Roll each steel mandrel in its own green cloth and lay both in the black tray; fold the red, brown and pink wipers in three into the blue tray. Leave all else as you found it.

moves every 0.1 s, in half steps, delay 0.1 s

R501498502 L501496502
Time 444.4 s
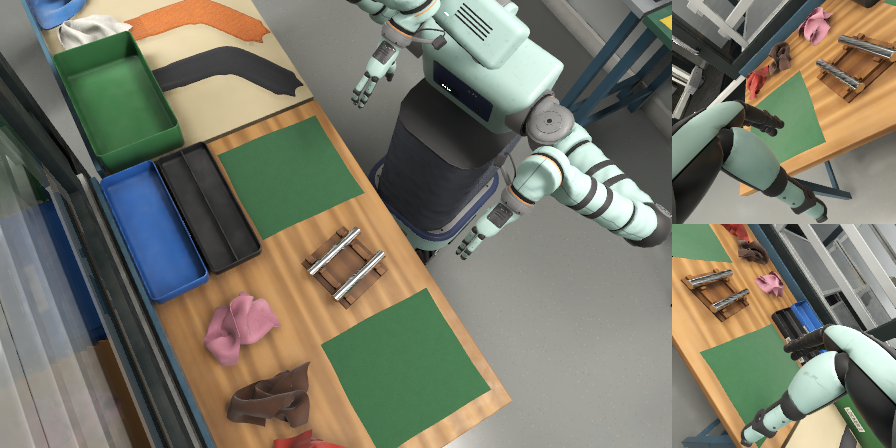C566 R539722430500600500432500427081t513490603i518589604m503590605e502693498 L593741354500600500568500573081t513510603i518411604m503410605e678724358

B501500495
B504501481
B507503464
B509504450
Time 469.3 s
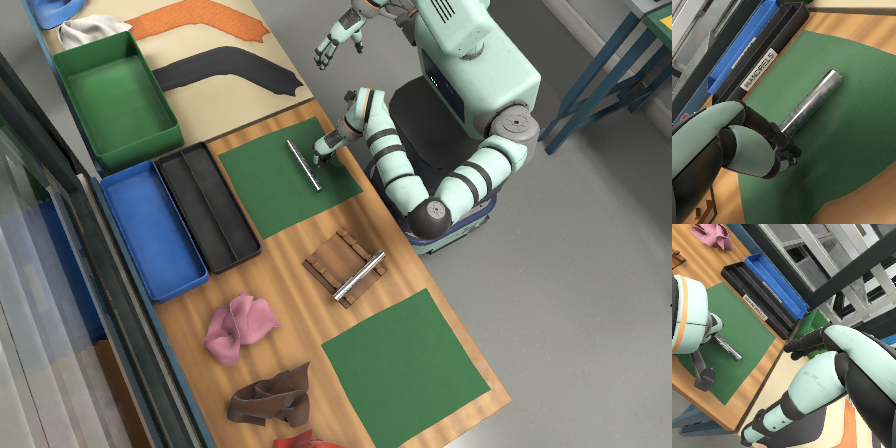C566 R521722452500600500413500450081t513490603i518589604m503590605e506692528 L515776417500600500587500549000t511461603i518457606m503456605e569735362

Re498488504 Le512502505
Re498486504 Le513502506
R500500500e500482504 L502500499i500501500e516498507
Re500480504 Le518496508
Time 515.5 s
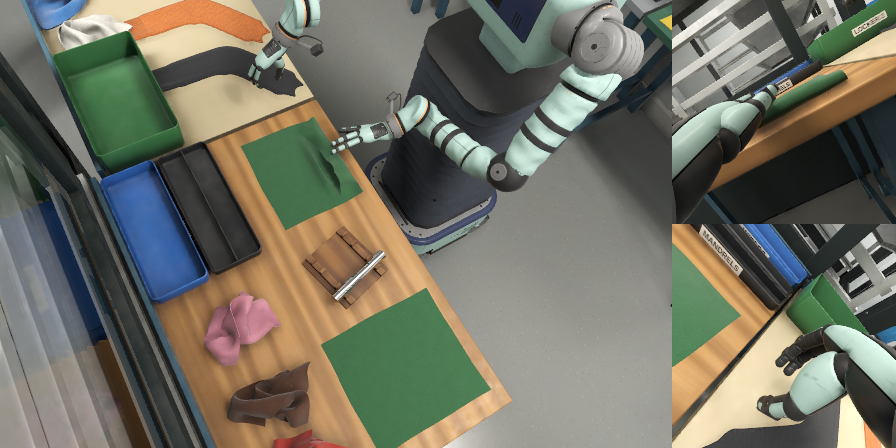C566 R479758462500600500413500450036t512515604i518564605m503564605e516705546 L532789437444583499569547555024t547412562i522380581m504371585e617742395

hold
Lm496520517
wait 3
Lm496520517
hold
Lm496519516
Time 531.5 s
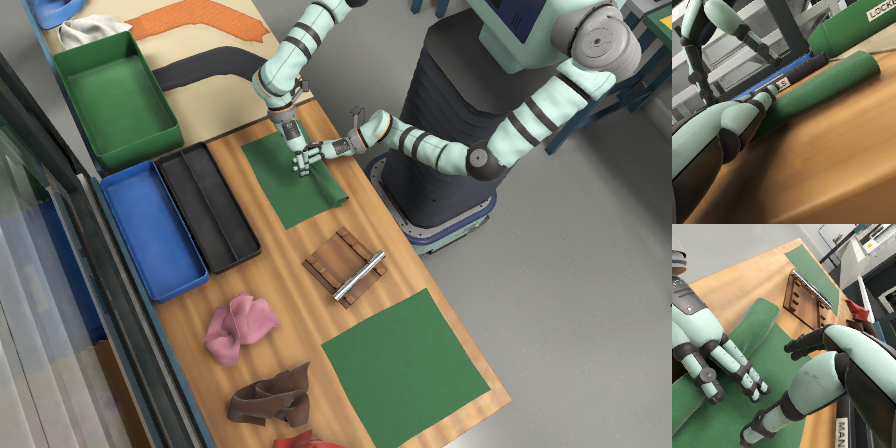C566 R498768414500600500544500410081t513489603i518589604m503590605e527706490 L509791425446584500570544556025t547413563i522380581m504372587e602733396

Lm499500498
Lt499500500m500500497
Lt499500500
L500506500t498500500
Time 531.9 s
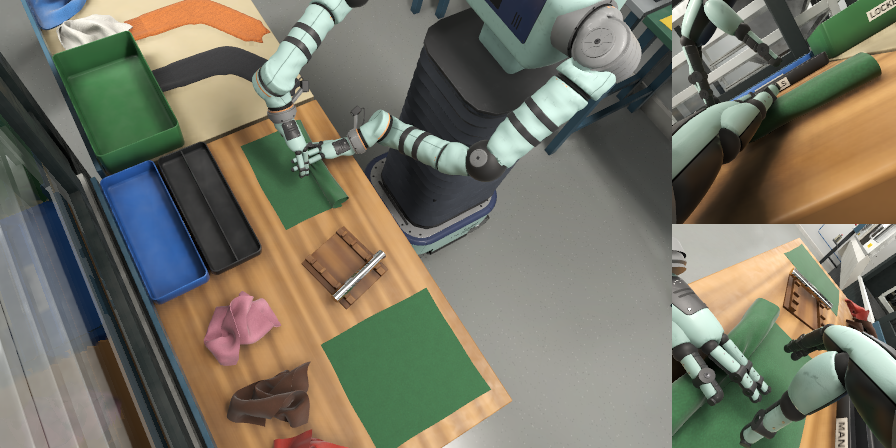C566 R498768414500600500544500410081t513489603i518589604m503590605e527706490 L509791425446584500570544556025t548413563i522380581m504371585e602733396

Lm500501499
Lt500501502
Lt502501502m500501501
Lm500500501
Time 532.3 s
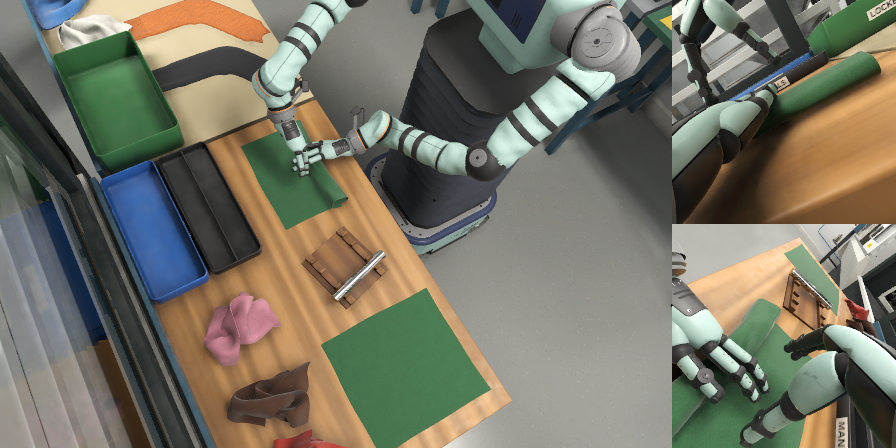C566 R498768414500600500544500410081t513489603i518589604m503590605e527706490 L509792425446584501570544556024t547413561i522380581m504372584e602733397

Lt498500502m500501502
Lt496500502m499500502
Lm499501502
Lt496500502m500502503
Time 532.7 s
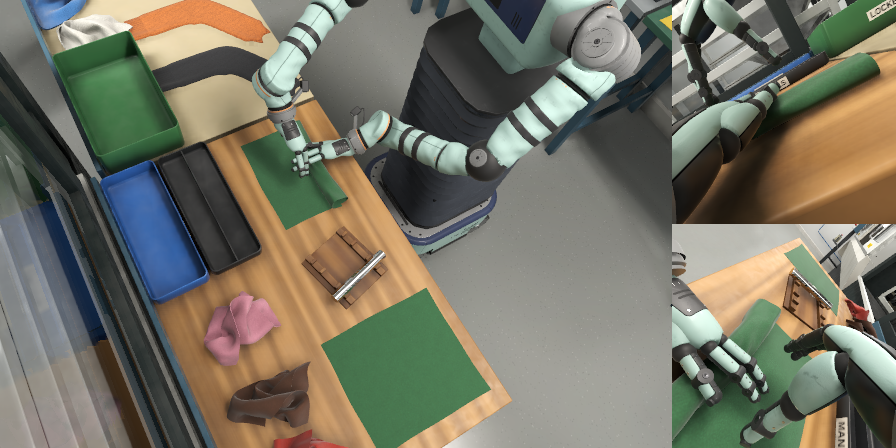C566 R498768414500600500544500410081t513489603i518589604m503590605e527706490 L509791425446584501570544556025t549413562i522380581m504372585e602733397

Lt497500502
Lt497500502m500502503
Lm500501502
Lt496499502m500500502
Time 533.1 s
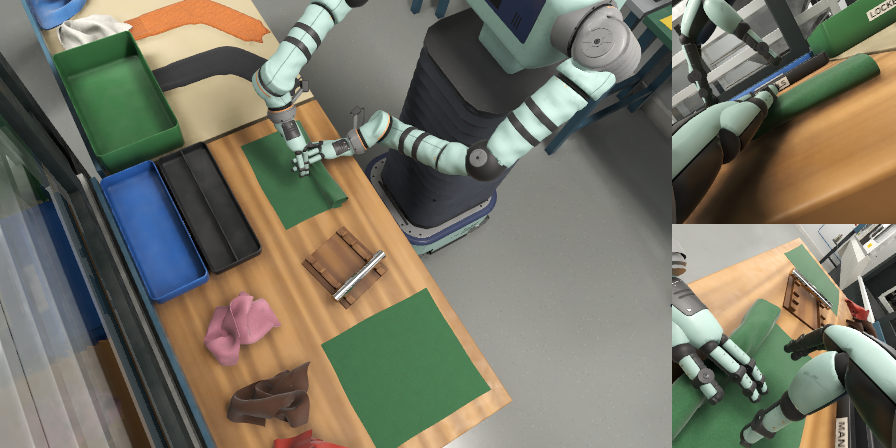C566 R498768414500600500544500410081t513489603i518589604m503590605e527706490 L509791425446584501570544556024t547413563i522380581m504373587e602733397

Lm500499500
Lt497499501
Lt497499501
Lt497499501
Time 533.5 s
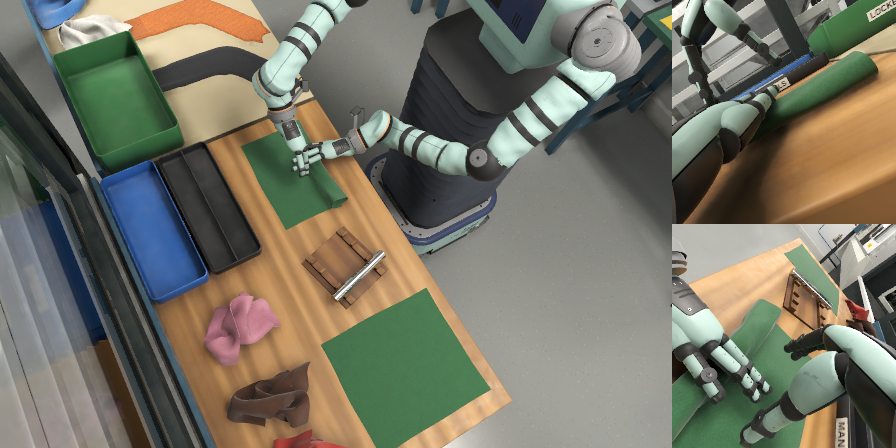C566 R498768414500600500544500410081t513489603i518589604m503590605e527706490 L509791425446584501570544556025t546413563i522380581m504370585e602733396

Lt496499500
Lm499500500
Lt495499501m499501501
Lt496499501m499501500
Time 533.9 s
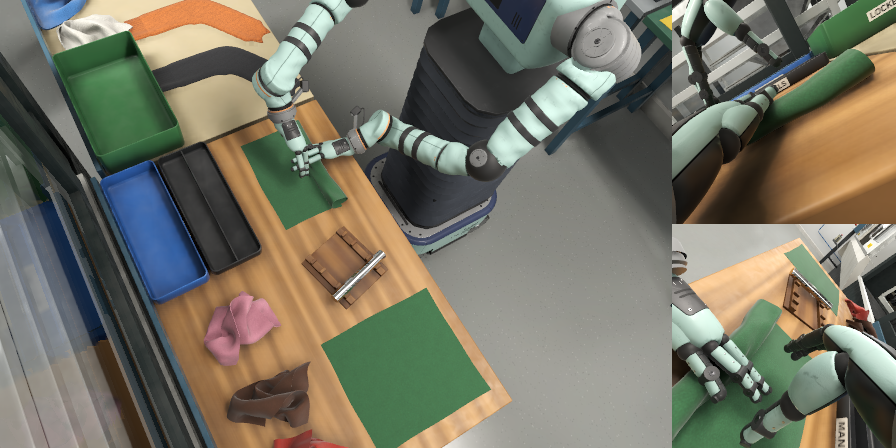C566 R498768414500600500544500410081t513489603i518589604m503590605e527706490 L509791425446584500570544556024t545412563i522380581m504371585e602733396

Lt498500501m499501501
Lt500501501m499501501
Lt501501500m499500500
Lt505502500m499501501
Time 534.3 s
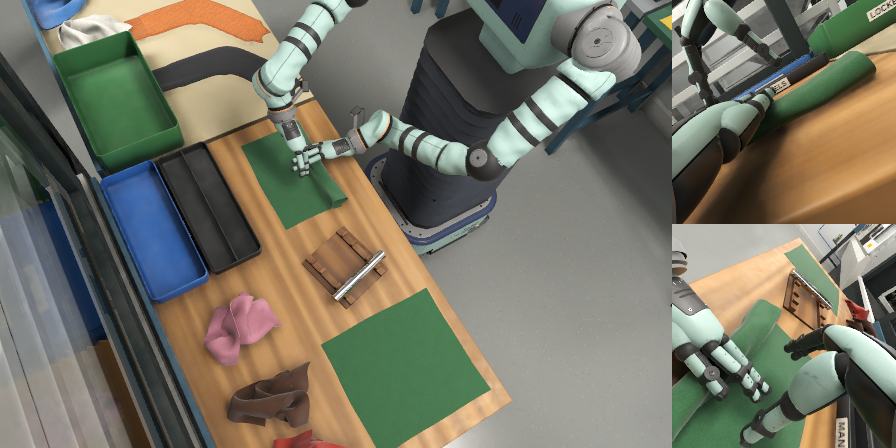C566 R498768414500600500544500410081t513489603i518589604m503590605e527706490 L509791425446584500570544556023t542411563i522380581m504371586e602733396

Lm499500499
Lt505501500m499501500
Lm499501499
Lm499502500
